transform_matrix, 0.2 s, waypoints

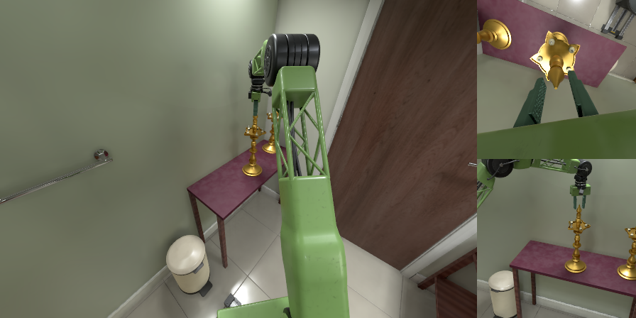R 983 -66 1137, 0 0 -100, -96 29 0, 41. Base. Head -9 35. Camera 27 181 1504, 81 -12 -58, -15 -99 0
matrix: -0.293 -0.956 0.002 0.983 -0.956 0.293 -0.003 -0.066 0.002 -0.003 -1.000 1.137; gripper: 0.041
base: 0.000 0.000 0.000
head: -0.150 0.619

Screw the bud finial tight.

matrix: -0.251 -0.968 0.010 0.981 -0.968 0.251 -0.013 -0.057 0.010 -0.013 -1.000 1.160
head: -0.148 0.620
